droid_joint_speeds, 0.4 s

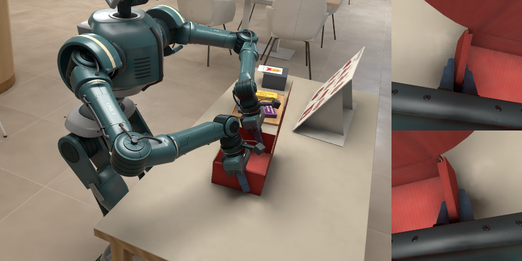R joints 67 34 -82 101 -131 77 -117, 521 -112 22, 41 5 -91, 10 -100 -1, 9. L joints 82 34 -99 106 -124 75 -96, 497 117 36, 40 3 -92, 8 -100 0, 10. Torso joints 332. Base. Camera 709 -992 746, -33 79 -52, 90 42 7

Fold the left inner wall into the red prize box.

[0.00, 0.00, 0.00, -0.01, 0.00, 0.00, 0.00, 0.92, -0.08, -0.03, -0.04, -0.06, -0.10, -0.07, 0.04, 0.92, 0.000, 0.000, 0.000, 0.000]
